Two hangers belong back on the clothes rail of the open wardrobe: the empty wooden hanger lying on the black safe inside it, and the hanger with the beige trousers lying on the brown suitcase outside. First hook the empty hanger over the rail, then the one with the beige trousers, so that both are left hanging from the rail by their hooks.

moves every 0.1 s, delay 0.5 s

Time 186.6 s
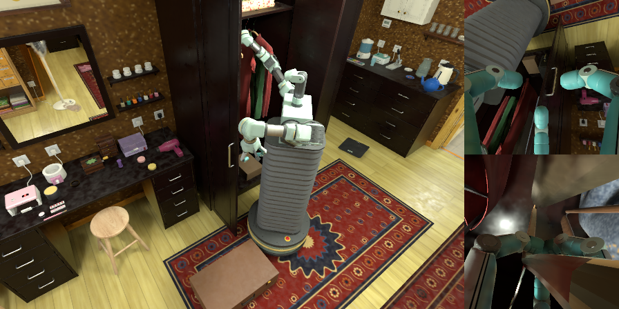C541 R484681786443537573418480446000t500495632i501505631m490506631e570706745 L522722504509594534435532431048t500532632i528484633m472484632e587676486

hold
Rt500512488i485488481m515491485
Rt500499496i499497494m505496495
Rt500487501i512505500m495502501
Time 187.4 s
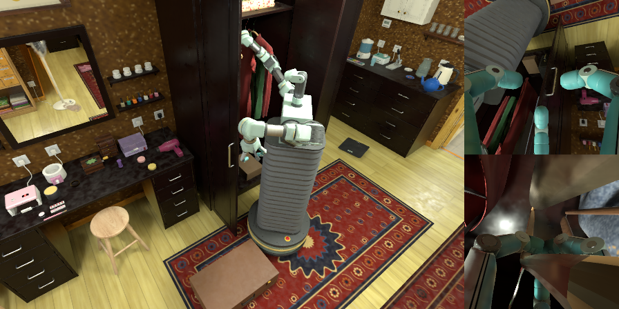C541 R484682786443538573418480446000t500495631i501505631m490506631e570707745 L522722504509594534435532431048t500532632i528484633m472484632e587676486

Rt500497500i503501500m497502501
Rt500489501i510505500m491506500
Rt500485504i517509507m484510507
Rt500484508i516508509m484510509
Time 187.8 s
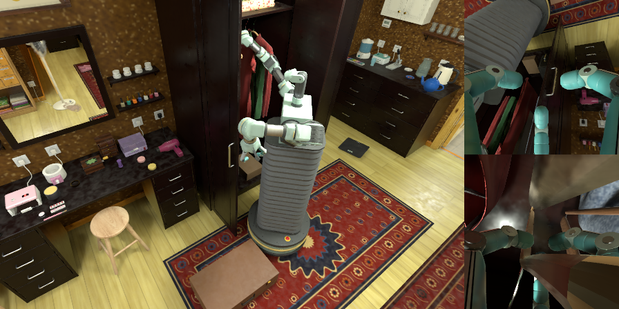C541 R484682786443538573418480446019t500481633i513510632m485508631e570707745 L522722504509594534435532431048t500532632i528484633m472484632e587676486

hold
Rm495503503
Rt500498502m499501501
Rt500498502
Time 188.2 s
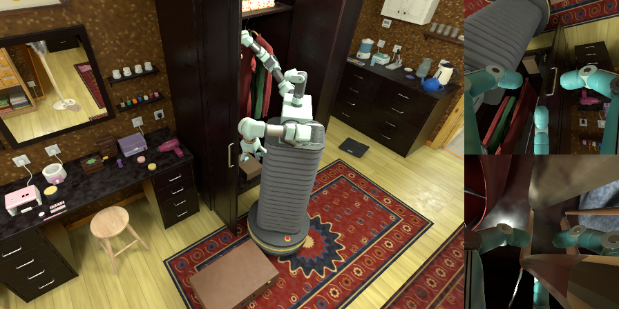C541 R484682786443538573418480446034t500474633i521513633m479512633e570707745 L522722504509594534435532431048t500532632i528484633m472484632e587676486

Rt500501500
Rt500501499
Rt500499501i501500502m499500502
Rt500495504i503501504m497501504
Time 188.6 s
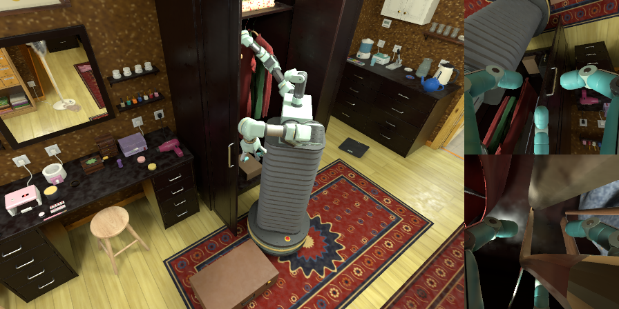C541 R484682786443538573418480446062t500461640i534520641m466520641e570707745 L522722504509594534435532431048t500532632i528484633m472484632e587676486

hold
Ri502501502
hold
hold
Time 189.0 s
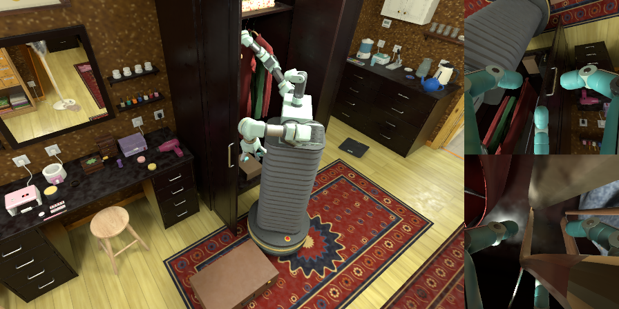C541 R484682786443538573418480446063t500462641i534520642m465520642e570707745 L522722504509594534435532431048t500532632i528484633m472484632e587676486

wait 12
R502500499
R505498495
R509495490
R515490482
R520486476
R524483470
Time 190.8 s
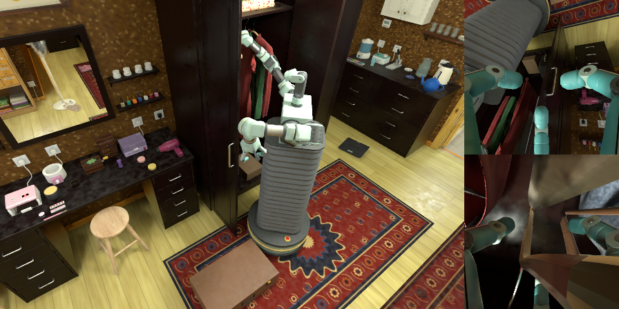C541 R484682786443538573418480446070t500456645i537521645m462521645e570707745 L522722504509594534435532431048t500532632i528484633m472484632e587676486

R527482467
R529482463501500500500
R531481458501499501500
R533481452502498502500e514486499
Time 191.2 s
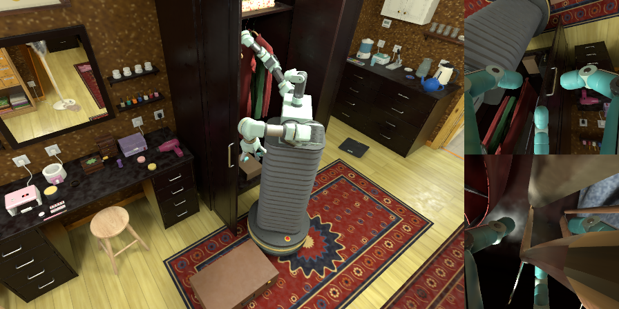C541 R486681783443537573418481446070t500456645i537521645m462521645e571707745 L522722504509594534435532431048t500532632i528484633m472484632e587676486

R535480447503497502500e516483498
R537480444504497503500
R538479442504496503500t500499501i501501501m499501501
R539480441504496503500
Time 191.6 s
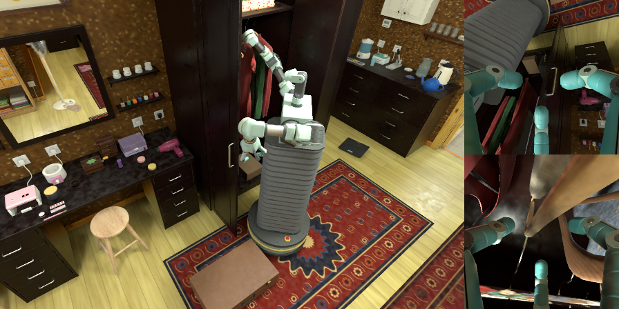C541 R494676773443537573418481446070t500456645i537521645m462521645e573705746 L522722504509594534435532431048t500532632i528484633m472484632e587676486

R540480441503495503500t500498501i502501501m498501501
R544482442502493502500t500496501i503502501m497502501
R549483444501491502500t500499500i501501500m499501500
R553484447500490501500t500494500i506503500m495503500
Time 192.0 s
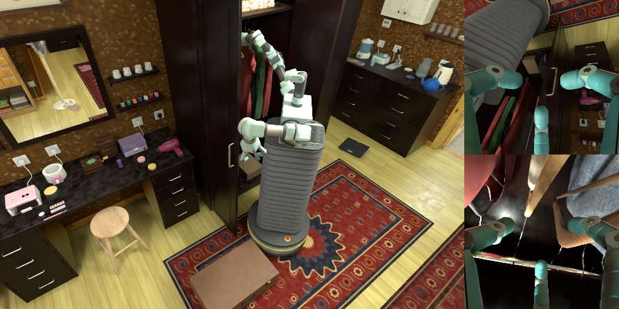C541 R502671759440533573420480443070t500456645i537521645m462521645e578700746 L522722504509594534435532431048t500532632i528484633m472484632e587676486

R554486450499490501500t500498500i502501500m498501500
R545488458499491500500t500494500i505503500m495503500
R534492469499493500500
R520495482i503502500
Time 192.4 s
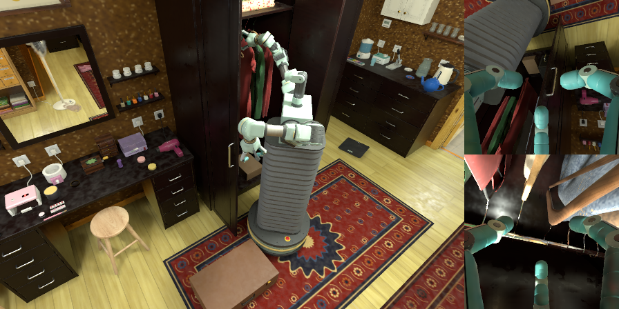C541 R516664739434528570425480437076t500453647i540523647m460523647e585692743 L522722504509594534435532431048t500532632i528484633m472484632e586676486

hold
hold
hold
hold
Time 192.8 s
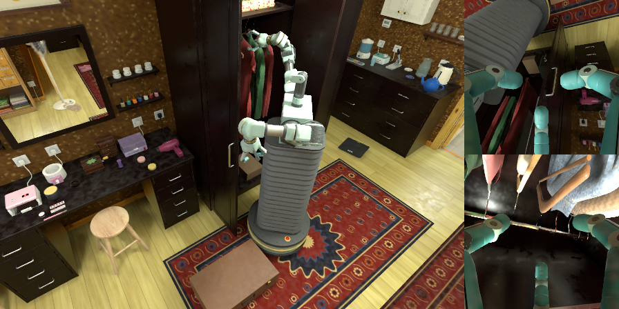C541 R531660724427527563432479430085t500449647i544525647m456525647e597684740 L522722504509594534435532431048t500532632i528484633m472484632e586676486

hold
hold
hold
hold
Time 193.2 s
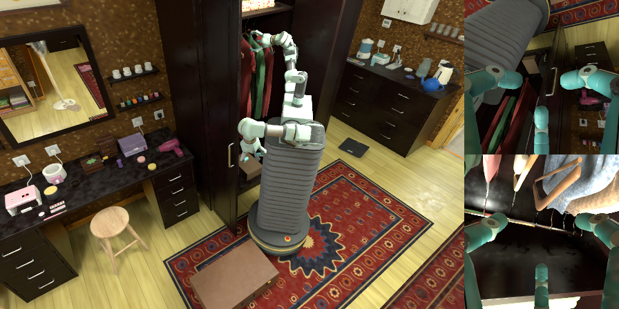C541 R534659721426527561434479428089t500447646i546526647m455526647e601681738 L522722504509594534435532431048t500532632i528484633m472484632e586676486

R501499501
hold
hold
hold
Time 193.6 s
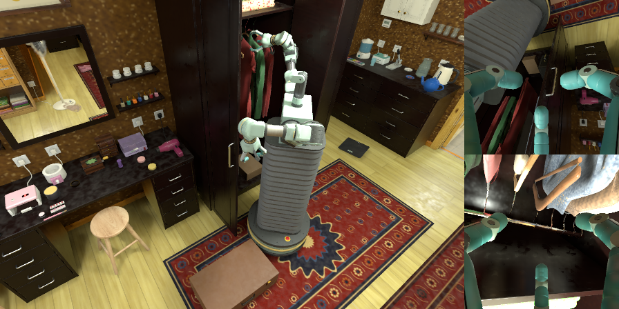C541 R534659721425527561434479428089t500447646i546526647m455526647e601681738 L522722504509594534435532431048t500532632i528484633m472484632e586676486

R503499501
hold
hold
hold
hold
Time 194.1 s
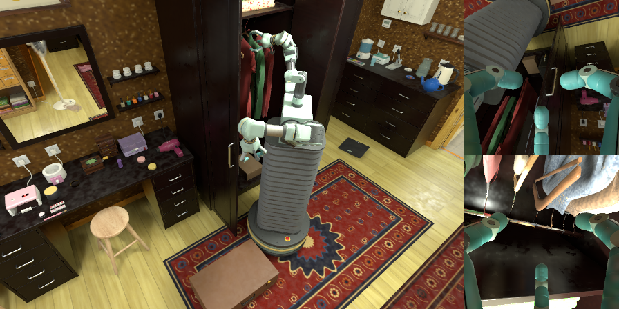C541 R534659721425527561434479428089t500447646i546526647m455526647e601681738 L522722504509594534435532431048t500532632i528484633m472484632e586676486

hold
hold
hold
hold
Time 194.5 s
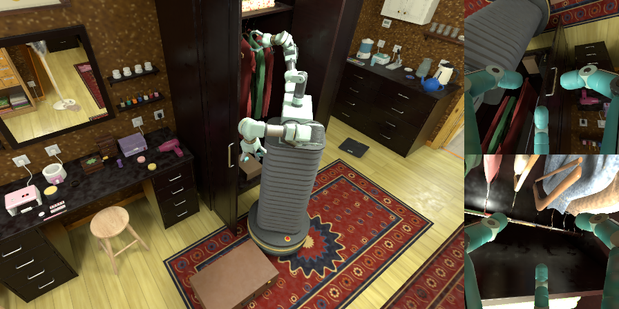C541 R534659721425527561434479428089t500447646i546526647m455526647e601682739 L522722504509594534435532431048t500532632i528484633m472484632e586676486

hold
hold
hold
hold
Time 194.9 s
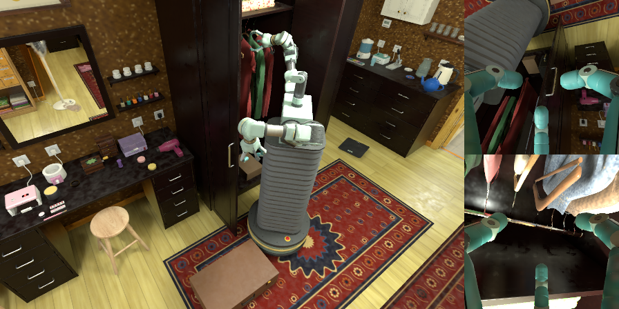C541 R534659721425527561434479428089t500447646i546526647m455526647e601682739 L522722504509594534435532431048t500532632i528484633m472484632e586676486

hold
hold
hold
hold
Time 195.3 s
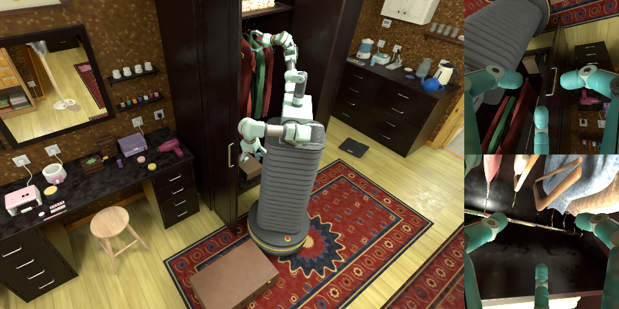C541 R534659721425527561434479428089t500447646i546526647m455526647e601682739 L522722504509594534435532431048t500532632i528484633m472484632e586676486

done
